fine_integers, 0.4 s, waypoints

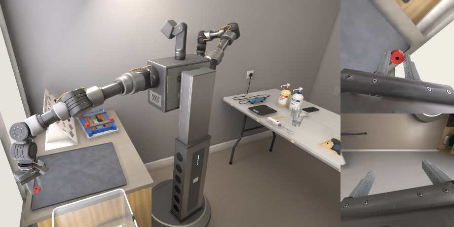R 364 -504 337, 0 0 -100, 0 100 0, 110. L -4 861 96, 0 0 -100, -32 95 0, 30. Base. Camera -939 873 869, 69 -57 -45, -62 -78 4
36427,-50390,33659,2,31414,-4,11000,-390,86054,9625,5049,-30980,-4,3028,0,0,0

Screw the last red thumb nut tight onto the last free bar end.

36411,-50463,33659,1,31417,3,11000,10775,75486,11499,4504,-31056,-25,0,11,2,-1
